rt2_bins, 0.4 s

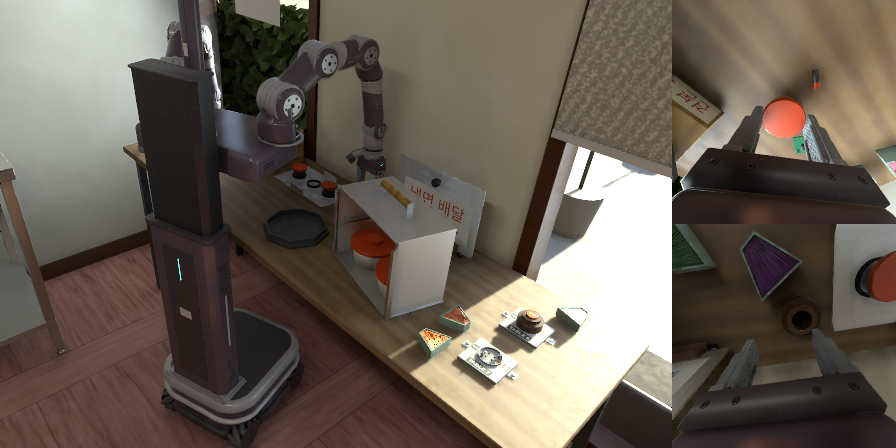R 419 -319 82, 0 0 -100, 34 94 0, 75. L 437 399 52, 0 0 -100, -31 95 0, 57. Base. Camera -1084 -973 946, 75 39 -53, 48 -87 5

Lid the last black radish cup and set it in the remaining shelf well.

0 127 127 128 128 128 128 51 127 127 115 128 128 128 126 128 128 128
